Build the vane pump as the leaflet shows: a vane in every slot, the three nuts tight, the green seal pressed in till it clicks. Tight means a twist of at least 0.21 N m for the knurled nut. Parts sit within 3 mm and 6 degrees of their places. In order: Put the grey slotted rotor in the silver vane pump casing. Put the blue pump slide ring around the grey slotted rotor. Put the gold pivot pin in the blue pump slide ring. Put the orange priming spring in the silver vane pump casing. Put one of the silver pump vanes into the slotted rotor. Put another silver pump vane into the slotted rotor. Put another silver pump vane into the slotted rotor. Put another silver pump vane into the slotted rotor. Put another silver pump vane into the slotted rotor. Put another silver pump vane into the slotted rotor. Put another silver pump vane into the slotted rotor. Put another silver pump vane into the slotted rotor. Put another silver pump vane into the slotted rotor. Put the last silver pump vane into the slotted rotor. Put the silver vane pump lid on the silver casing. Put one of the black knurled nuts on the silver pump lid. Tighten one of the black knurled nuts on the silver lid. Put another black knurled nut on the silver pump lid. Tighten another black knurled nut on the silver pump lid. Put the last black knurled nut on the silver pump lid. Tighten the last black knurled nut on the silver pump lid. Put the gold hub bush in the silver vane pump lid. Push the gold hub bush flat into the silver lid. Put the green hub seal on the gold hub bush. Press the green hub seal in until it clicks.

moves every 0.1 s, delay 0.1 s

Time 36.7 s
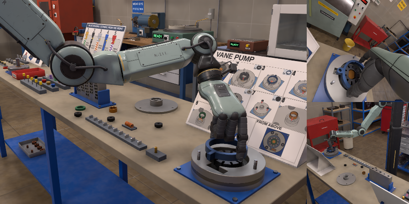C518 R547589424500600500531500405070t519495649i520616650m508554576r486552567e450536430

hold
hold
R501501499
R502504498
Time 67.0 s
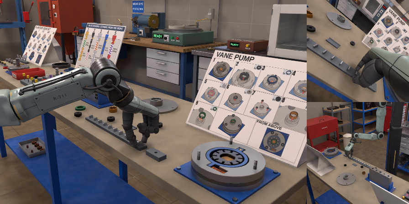C518 R489603462500600500576500564009t519536649i521576650m508552590r487548580e388560412

Rt500505500i500494500
hold
Rt500504500i501493500
Rt500504500i501493500
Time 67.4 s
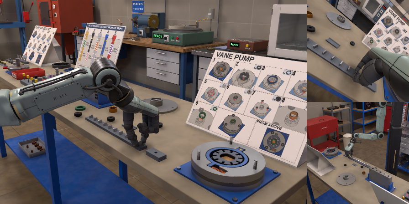C518 R489603462500600500576500564003t519540649i521572651m508552590r487548580e388560412

R500498500t500502499i501496498r500500499
R500493499t501507498i501493497m500500497r500500497
R503487499500501500500t501508497i501492496m500499496r500500496
R515481498500503500500t501509498
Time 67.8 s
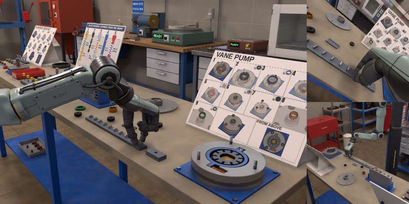C518 R489601461500600500577500564001t519540649i521569650m508553588r487549578e388560413

R528477495500504500500i501492498m500500496r500500497
R539479490500505500500t501508498m500500496r500500497
R546482485500507500500m500500496r500500497
R548484480500508500500m500500496r500501497
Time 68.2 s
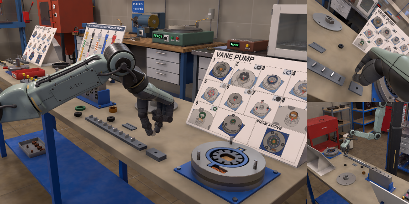C518 R503592458500600500581500559001t519541649i521569651m508552583r487549574e399559415

R546486476499508500500m500500496r500501497
R543489471499508500500
R540491466500509499500m500500497r500501497
R536495461500509499500
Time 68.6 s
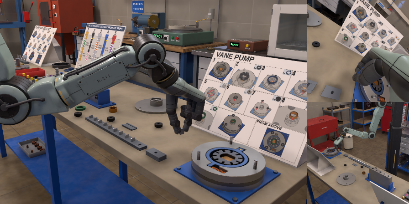C518 R523586446499600500588501548001t519541649i521569651m508552579r487550571e416555417

R532498457499508499500m500501498r500501498
R527502456499507499500m500501498r500501498
R521507459500507499500
R514511470500505499500
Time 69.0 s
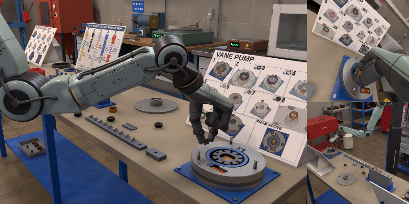C518 R536586427500600500593500537001t519541649i521569651m508553576r486551568e427552413

R507513483499503499500
R502509493
hold
hold
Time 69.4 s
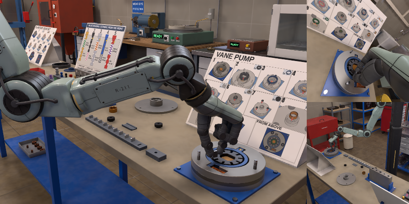C518 R539590420500600500594500534001t519541649i521569651m508553576r486551567e428551410

hold
R501502500500501500500
R503504501500502501500
R502506501
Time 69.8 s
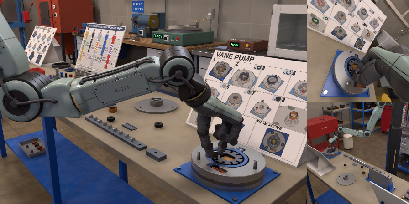C518 R539591420500600500595500532001t519541649i521569651m508553576r486551567e428551410

R500506500
hold
R500501500
hold
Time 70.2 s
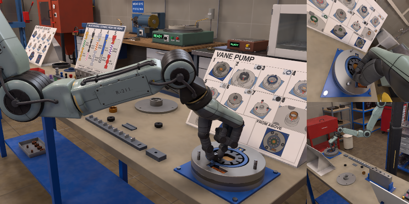C518 R540593420500600500595500532001t519541649i521569651m508553576r486551567e428551410

hold
Rt501504499i501496499
Rt500501500i500501500
Rt500499500
hold
